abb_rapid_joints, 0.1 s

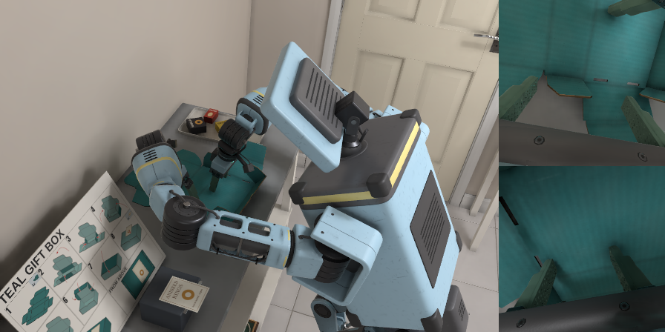R joints 134 20 -106 101 -93 74 -100, 524 -52 876, 22 1 -97, -3 100 0, 69. L joints 130 25 -98 73 118 -87 137, 567 113 925, -22 -22 -95, -98 3 22, 110. Torso joints 350. Base. Camera -81 1048 1975, 32 -70 -63, -89 -45 5
T_ROB_R: MoveAbsJ [133.9,20.3,-106.1,101.5,-93.3,73.9,-100.0], vmax, fine, tool0;
T_ROB_R: g_MoveTo 69.3;
T_ROB_L: MoveAbsJ [130.1,25.0,-98.4,73.0,117.6,-87.5,136.5], vmax, fine, tool0;
T_ROB_L: g_MoveTo 110.0;
Set_torso [350.3];
Set_base [0.0,0.0,0.0];

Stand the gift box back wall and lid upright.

T_ROB_R: MoveAbsJ [132.4,19.9,-107.2,100.8,-94.2,72.8,-100.0], vmax, fine, tool0;
T_ROB_R: g_MoveTo 69.5;
T_ROB_L: MoveAbsJ [129.0,25.7,-98.8,75.1,116.7,-85.8,137.4], vmax, fine, tool0;
Set_base [-0.1,0.0,0.0];
